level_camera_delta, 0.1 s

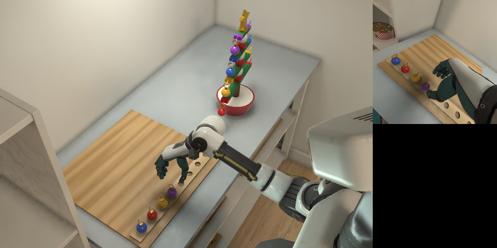R -50 976 748, -8 97 -24, -95 1 32, 48, tips 15 15 124, 21 78 125, 4 78 125, -12 79 122, -28 81 109. Base. Camera 1074, 0 70 71, 100 0 0

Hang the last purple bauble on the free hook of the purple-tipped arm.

R500506498500500500501t500500500i500500500m500500500r500500500l500500500 B500500500
